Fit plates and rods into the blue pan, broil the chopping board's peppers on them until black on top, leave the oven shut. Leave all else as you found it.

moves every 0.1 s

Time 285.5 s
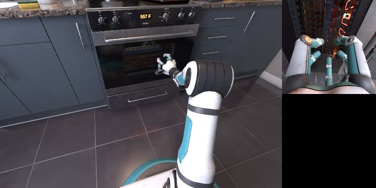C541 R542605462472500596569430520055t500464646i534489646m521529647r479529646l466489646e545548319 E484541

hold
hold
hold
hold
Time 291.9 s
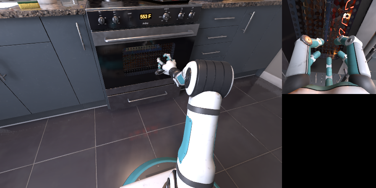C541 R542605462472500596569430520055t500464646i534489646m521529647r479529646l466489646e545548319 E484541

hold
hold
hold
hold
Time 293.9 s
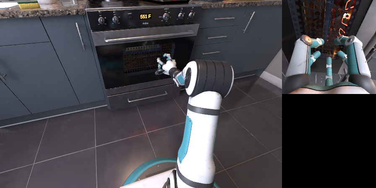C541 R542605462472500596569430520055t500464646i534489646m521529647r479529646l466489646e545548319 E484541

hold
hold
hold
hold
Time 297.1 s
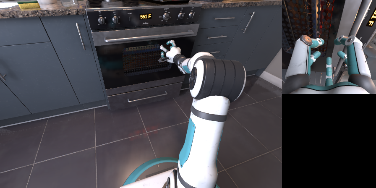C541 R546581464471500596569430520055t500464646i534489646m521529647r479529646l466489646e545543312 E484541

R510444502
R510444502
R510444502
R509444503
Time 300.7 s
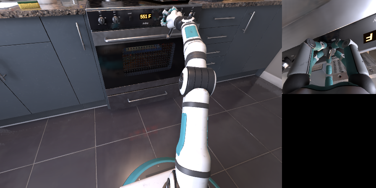C541 R544541493471500596469406491032t500476645i523493645m513520645r485519645l478493645e547561334 E484541

R501499498515500450500
R501499499515499450500
R501499499515499450500
R501499498515500450500
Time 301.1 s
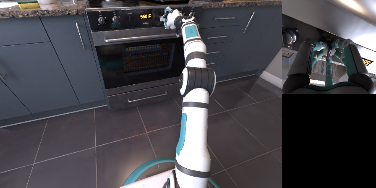C541 R544540493470501596414456474032t500476645i523493645m514520645r486519645l478493645e547561335 E484541

R500499498515500450500
R501499499515500450500
R501499499515500450500
R501500498515499450500
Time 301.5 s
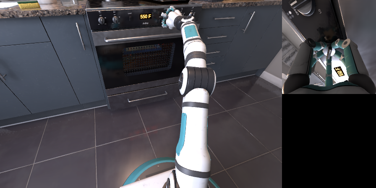C541 R544540493471501596409531472032t500476645i523493645m514520645r486519645l478493645e547561334 E484541

R501500498515499450500
R501499499515500450500
R501499499515500450500
R501499498515500450500m489480487r513486489l517508490
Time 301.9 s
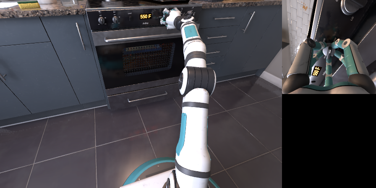C541 R544541493471501596456589486032t500476645i523493645m514520645r486519645l478493645e547561334 E484541

R501499499515499450500
R501499499515499450500
R501499498515500450500
R501499498515500450500
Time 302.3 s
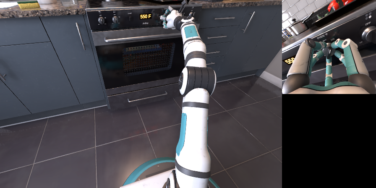C541 R544541493471500596528596508032t500476645i523492645m514519645r486519645l478493645e547561334 E484541

R501499499514500454500
R501499499512500459500
R501499498509500470500
R501498498506500481500t500514493l517506491
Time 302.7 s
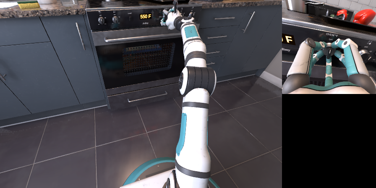C541 R544541493471500596572566522032t500476645i523493645m513520645r485519645l478492645e547561334 E484541

R501498499502500490500
hold
R501499498i482502491m492479487r516487489l517510490
hold
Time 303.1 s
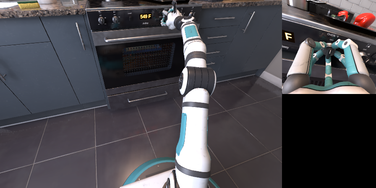C541 R544541493471501596575562522032t500476645i523494645m512520645r484518645l478491645e547561334 E484541

hold
Rt500511494i486501493m493485491r511490492l513508493
R501499497t500504498i495500498m498494498r504497498l505503498
Rt500499500i501500500m500501500r500501500l499500500
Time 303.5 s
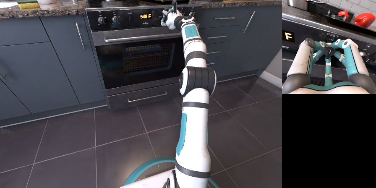C541 R544541493471501596575562522033t500475645i524494645m512521645r483519645l477491645e547561334 E484541

R501499497
R501499497t500499500m501500500r500501500
R501499496i500499500m501500500l500500499
R503499490t500498500i503499500m502502500r499502500l498499500
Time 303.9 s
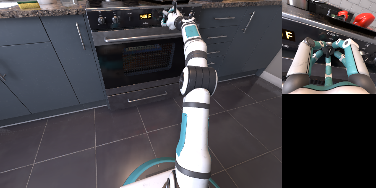C541 R545541491471501596576562522036t500473646i525494645m513522645r483520646l476491645e547560333 E484541

R505498481501500500500t500493500i508496500m505506500r497506500l492498500
R508498470t500491501i509496501m506507501r496508501l491498501
R511499461i506496501m506505501
R514501454499500502500i503498501m504503501r498504501l496499501
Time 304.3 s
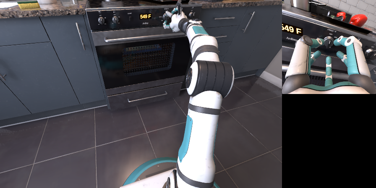C541 R549541478472500596575562523052t500465646i533490646m519528646r479527646l468489646e547549320 E484541

R514504453498500504500
R511509462497500509500r500502500
R508514473495500514500m501501500l499500500
R505517480494500517500
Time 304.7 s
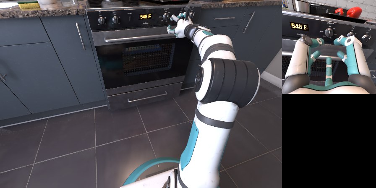C541 R553545463472500596564574519055t500464647i533489646m521529646r479529647l467489646e546540305 E484541

R505516483495500517500
R504515485495500517500
R504515485495500517500
R505516485495500517500
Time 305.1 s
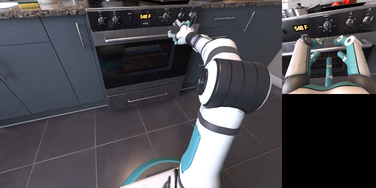C541 R555553456472500596543589513056t500464647i533489646m521529646r479529647l466489646e545538300 E484541

R505516485495500517500
R504515486495500516500
R504513486496500514500
R503510489497500511500
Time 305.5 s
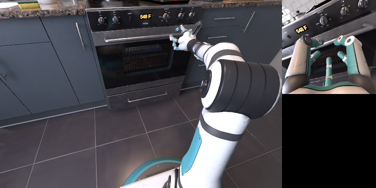C541 R557559451472500596522597506056t500464647i533489646m521529646r479529647l466489646e545537296 E484541

R502507493497500508500
R501503496
R501500498
hold
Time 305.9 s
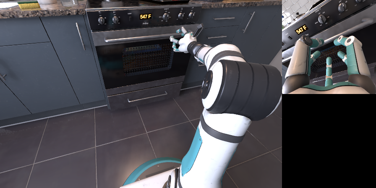C541 R557561449472500596517598504056t500464647i533489646m521529646r479529647l466489646e545536295 E484541

hold
hold
hold
hold
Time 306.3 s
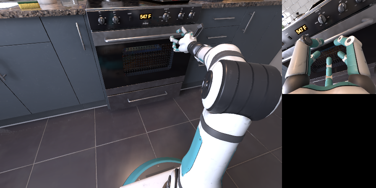C541 R557561449472501596517598504056t500464647i533489646m521529646r479529647l466489646e545536295 E484541

hold
hold
hold
hold
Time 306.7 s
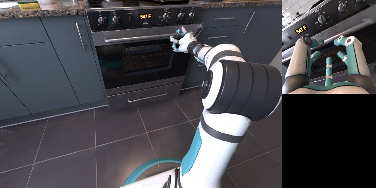C541 R557561449472501596517598504056t500464647i533489646m521529646r479529647l466489646e545536295 E484541

hold
hold
hold
hold
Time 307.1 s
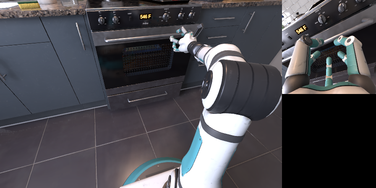C541 R557561449472501596517598504056t500464647i533489646m521529646r479529647l466489646e545536295 E484541

done
